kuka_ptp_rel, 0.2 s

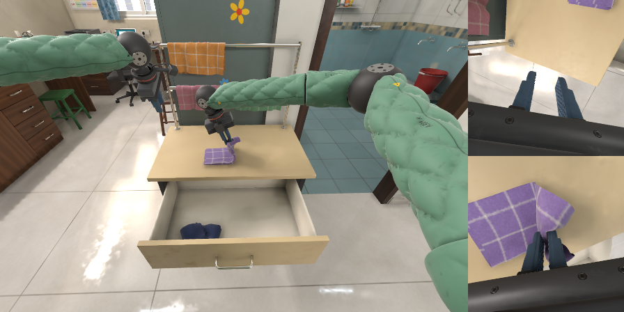R joints 97 15 -105 85 -91 96 -114, 823 28 888, 1 -35 -94, 6 -94 35, 9. L joints 112 54 -104 110 83 -77 -31, 807 277 1061, 38 1 -92, -92 -3 -38, 30. Torso joints 592. Base. Head 0 39. Camera 150 4 1361, 77 0 -64, 0 -100 0

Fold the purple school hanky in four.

R: PTP_REL {A1 0.09, A2 -1.86, A3 -1.09, A4 -1.15, A5 -0.52, A6 1.54, A7 0.54}
R: GRIP(5.5)
L: PTP_REL {A1 0.66, A2 -1.04, A3 1.25, A4 -2.46, A5 1.51, A6 -1.32, A7 -1.72}
